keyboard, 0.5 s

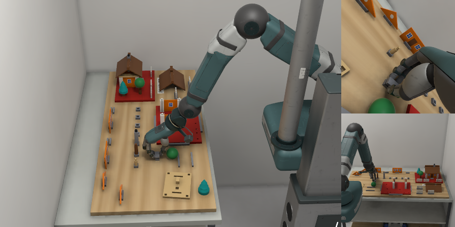R -55 1074 1222, 0 99 14, -100 0 -4, 12, tips 15 33 125, 24 59 126, 6 61 125. Base. Camera 1118, 0 59 81, 100 1 0

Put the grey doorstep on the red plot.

> d56 r68 s4 x12
